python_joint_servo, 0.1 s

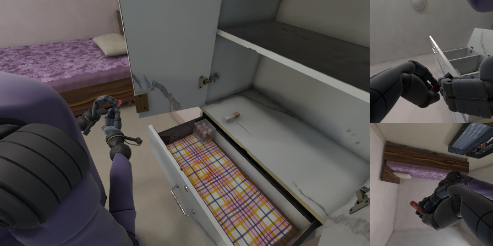R joints -4 13 -24 111 89 -15 138, 458 -75 169, 80 23 56, 17 80 -57, 8, tips 19 26 106, 26 50 106, 7 50 106. L joints 32 0 -40 51 -11 67 51, 490 -60 175, 25 -97 8, -12 -12 -99, 10, tips 16 -25 106, 26 -51 107, 7 -51 107. Torso joints 393. Camera -24 -461 639, 72 13 -68, 23 -97 5
right.servo_j([-0.069, 0.228, -0.424, 1.944, 1.556, -0.258, 2.412])
right.gripper.move(0.008)
right.move_thumb(0.019, 0.026, 0.106)
right.move_index(0.026, 0.050, 0.106)
right.move_middle(0.007, 0.050, 0.106)
left.servo_j([0.563, -0.002, -0.701, 0.892, -0.197, 1.165, 0.885])
left.gripper.move(0.010)
left.move_thumb(0.016, -0.025, 0.106)
left.move_index(0.026, -0.051, 0.107)
left.move_middle(0.007, -0.051, 0.107)
torso.move(0.393)

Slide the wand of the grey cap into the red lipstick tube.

right.servo_j([-0.064, 0.227, -0.422, 1.942, 1.552, -0.257, 2.415])
right.gripper.move(0.010)
right.move_thumb(0.019, 0.024, 0.106)
right.move_index(0.026, 0.052, 0.106)
right.move_middle(0.007, 0.052, 0.106)
left.servo_j([0.560, 0.000, -0.704, 0.895, -0.199, 1.167, 0.887])
left.gripper.move(0.000)
left.move_thumb(0.021, -0.039, 0.102)
left.move_index(0.026, -0.038, 0.100)
left.move_middle(0.007, -0.046, 0.105)
